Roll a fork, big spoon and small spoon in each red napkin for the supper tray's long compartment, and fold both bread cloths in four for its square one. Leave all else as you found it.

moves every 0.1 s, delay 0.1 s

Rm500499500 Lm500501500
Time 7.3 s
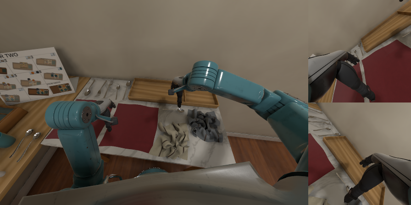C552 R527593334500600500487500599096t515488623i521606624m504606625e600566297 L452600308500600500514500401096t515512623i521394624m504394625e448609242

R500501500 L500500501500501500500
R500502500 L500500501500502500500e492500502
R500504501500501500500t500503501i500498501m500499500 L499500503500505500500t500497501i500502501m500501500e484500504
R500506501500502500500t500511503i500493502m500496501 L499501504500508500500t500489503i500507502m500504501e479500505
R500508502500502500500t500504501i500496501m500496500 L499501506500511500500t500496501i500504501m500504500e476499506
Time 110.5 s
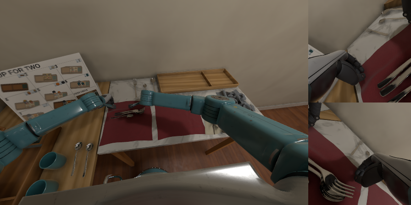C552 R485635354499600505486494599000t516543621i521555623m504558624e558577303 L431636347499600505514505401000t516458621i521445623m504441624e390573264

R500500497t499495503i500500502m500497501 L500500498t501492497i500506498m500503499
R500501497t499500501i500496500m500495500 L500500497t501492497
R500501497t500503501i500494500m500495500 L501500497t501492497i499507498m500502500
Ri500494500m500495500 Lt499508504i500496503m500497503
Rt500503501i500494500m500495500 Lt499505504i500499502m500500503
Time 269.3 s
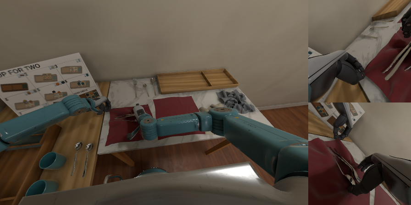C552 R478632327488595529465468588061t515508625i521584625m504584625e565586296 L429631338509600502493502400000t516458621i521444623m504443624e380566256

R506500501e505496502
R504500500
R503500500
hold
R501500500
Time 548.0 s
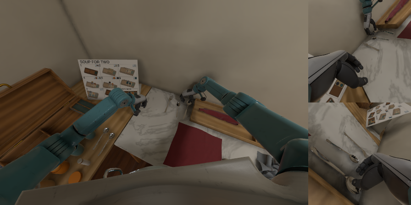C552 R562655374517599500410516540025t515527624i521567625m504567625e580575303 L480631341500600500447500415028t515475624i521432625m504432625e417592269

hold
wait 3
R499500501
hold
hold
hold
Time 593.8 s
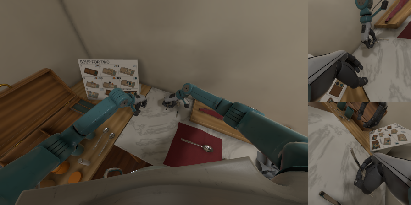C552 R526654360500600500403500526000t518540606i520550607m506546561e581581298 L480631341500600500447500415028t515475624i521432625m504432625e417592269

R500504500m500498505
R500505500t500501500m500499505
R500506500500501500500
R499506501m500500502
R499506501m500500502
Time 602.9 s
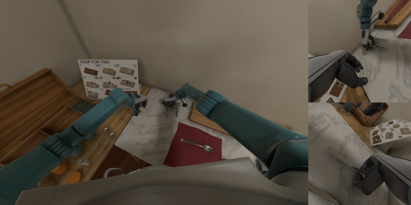C552 R526662367500600500403500526000t518538605i519550607m506544567e553575306 L480631341500600500447500415028t515475624i521432625m504432625e417592269

Rt500502499i500497499
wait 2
R500498502t500503499e512506497
R500497502e524511494
R501495500e526510493
R500493499e521507495
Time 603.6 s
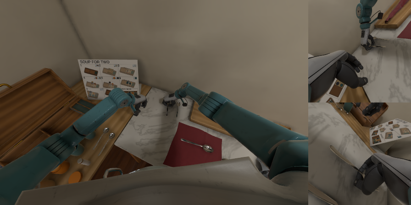C552 R526661368501600500403500526000t518539606i519550607m506544565e558577305 L480631341500600500447500415028t515475624i521432625m504432625e417592269

R500492500e517504496
R500492500
R500492500
R500493500
R500495500t500502499i500498499
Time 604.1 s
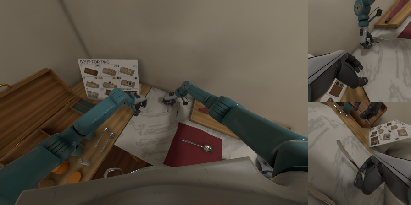C552 R526658368500600500403500526000t518539606i519550607m506544565e567579303 L480631341500600500447500415028t515475624i521432625m504432625e417592269

Ri500499499m500500502
hold
Rm500500502
Rm500500502
R499501498
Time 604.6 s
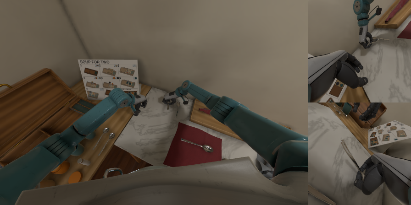C552 R526656368500600500403500526000t518539606i519551607m506544566e569579303 L480631341500600500447500415028t515475624i521432625m504432625e417592269

R499501497
R499502495t500501500
R498503493
R497504492
R498503492
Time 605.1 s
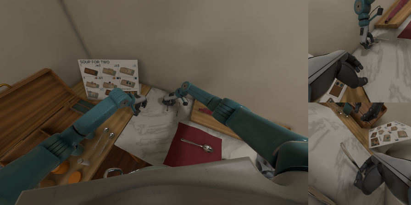C552 R526657366500600500403500526000t518539606i519551607m507544568e571581301 L480631341500600500447500415028t515475624i521432625m504432625e417592269

R498503492
R498504492
R498504493
R498503493
R498504494
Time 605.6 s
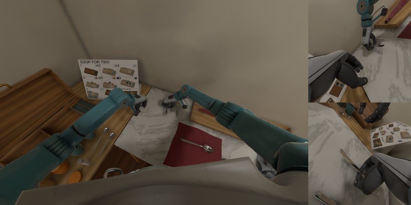C552 R525659362500600500403500526000t518539606i519551607m507544568e575583299 L480631341500600500447500415028t515475624i521432625m504432625e417592269

R499505495
R499505496
R499504496
R499503497
R500503497
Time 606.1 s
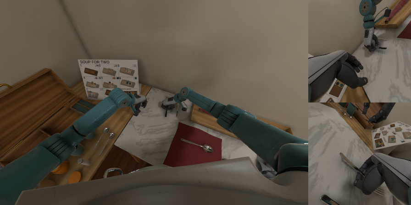C552 R524662359500600500403500526000t518539606i519551607m507544568e576584297 L480631341500600500447500415028t515475624i521432625m504432625e417592269

R500502498500500501500t500501500i500501500m500500502
R500500500t500500501i500503500
R501498501501500502500t500494502i499510501m500501504
R500498500501500502500t500499500i499504500m500500502
R501499500500500502500t500494499i499508500m500500502
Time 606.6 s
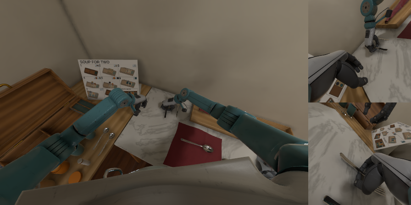C552 R524662358498600501403498526000t518536607i519557608m507545571e577585296 L480631341500600500447500415028t515475624i521432625m504432625e417592269

R500499500500500502500t500498499i500502500m500500502
R500499500501500502500t500493501i499507500
Rt500497500i499503500
R500499500500500502500t500492500i499507500m500499501
R500499500500500502500t500498500i500502500
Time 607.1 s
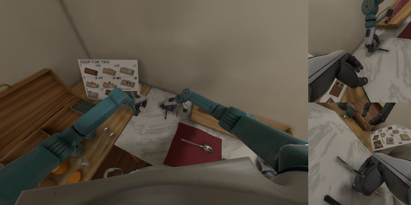C552 R524661358495600502403495526008t518531607i518563608m507545573e577586296 L480631341500600500447500415028t515475624i521432625m504432625e417592269

Rt499493500i499506500m500499501
R500500500501500501500t499492501i499507499
Rt499493501
Rt500497500i500504500
R500499500t500499499
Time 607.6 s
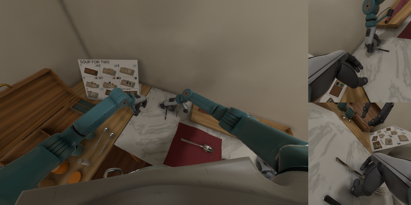C552 R524661358493600503404492526022t517521607i517572607m507543574e578586295 L480631341500600500447500415028t515475624i521432625m504432625e417592269

hold
hold
hold
R500500502
R500500504500499499500
R500499507501498497500
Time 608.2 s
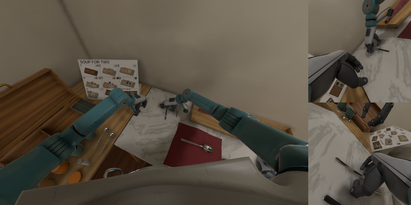C552 R524661358493600503404492526023t517520606i517574608m507543574e578586295 L480631341500600500447500415028t515475624i521432625m504432625e417592269

R500499509502498496500
R500499511502498496500
R500499511502498496500
R500499511502498496500
R500499510502498497500
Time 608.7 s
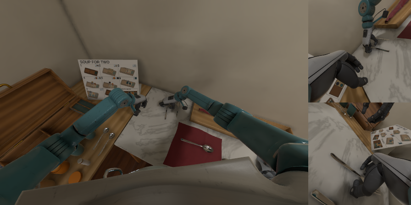C552 R524661363499600505402498522023t517520606i517574608m507543574e572583299 L480631341500600500447500415028t515475624i521432625m504432625e417592269

R501500510503499498500
R502500509503499499500
R502500509
R501500508502499500500
R501502507
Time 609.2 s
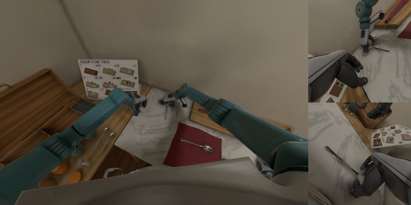C552 R525660369502600509402500520023t517520606i517574608m507543574e564580302 L480631341500600500447500415028t515475624i521432625m504432625e417592269

R501504504502500499500
R500504502
R501506500i500499500
R500504500
R499503499
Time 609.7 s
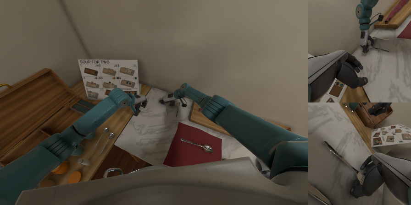C552 R525663371502599512402500519023t517520606i517573608m507543574e558578304 L480631341500600500447500415028t515475624i521432625m504432625e417592269

hold
hold
Rt500503500i500498500
Rt500505500i500495500
hold
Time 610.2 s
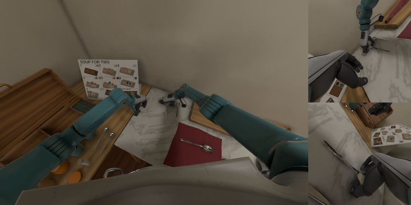C552 R525663371502599512402500519021t517521606i517572607m507543574e558578304 L480631341500600500447500415028t515475624i521432625m504432625e417592269

Rt500504500i500496501
Ri500496501
Ri500496501
Rt501502500i501495500
Rt501503500i501495500
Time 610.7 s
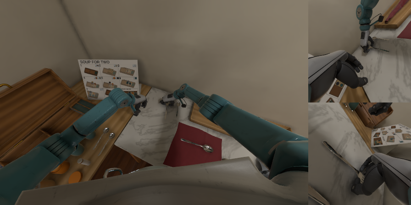C552 R525663371502599512402500519012t517527606i518565607m507543574e558578304 L480631341500600500447500415028t515475624i521432625m504432625e417592269

Rt501504500i501496500
Ri500496501
Rt500500499i499500500
Rt500501499i500498499m500500498
Rm500500497
Rt500503499i500497499m500500497
Rt500503499m500500497
Ri501496499m500500497
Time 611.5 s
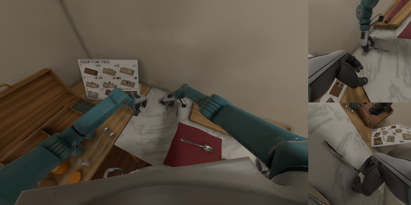C552 R525663370502599512402500519008t518530606i518562607m507543571e558578304 L480631341500600500447500415028t515475624i521432625m504432625e417592269

Rm500500497
Rm500500497
Rm500500497
hold
Rm500501498
hold
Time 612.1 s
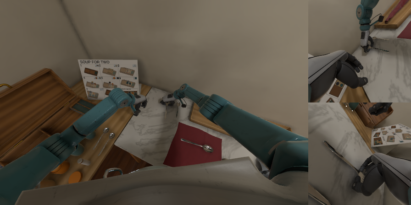C552 R525663371502599512402500519007t518531606i518562607m507544566e558578304 L480631341500600500447500415028t515475624i521432625m504432625e417592269

R501499500
R501497501
R501494501
R500492500t499500500i500498500m500500501
R500491500
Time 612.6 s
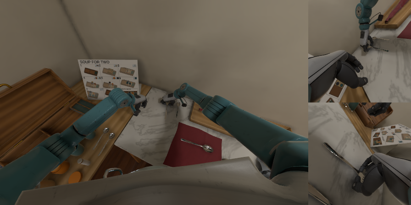C552 R525661371503599512402500519007t518531606i519561607m507545565e561579303 L480631341500600500447500415028t515475624i521432625m504432625e417592269

R500490500t500501500i500498500m500499502
R500490500
R500491500i500499501m500499508
R500495500t500505500i500496501
hold
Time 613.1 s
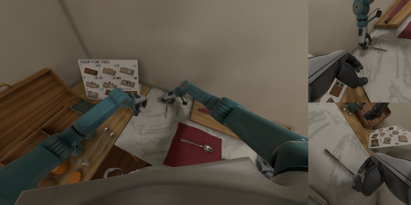C552 R525656371503599512402500519002t518533606i519557608m507543572e569580302 L480631341500600500447500415028t515475624i521432625m504432625e417592269

Ri500495500
Rt500503501i501495500
hold
Rt500503500
Rt500501500i499504500
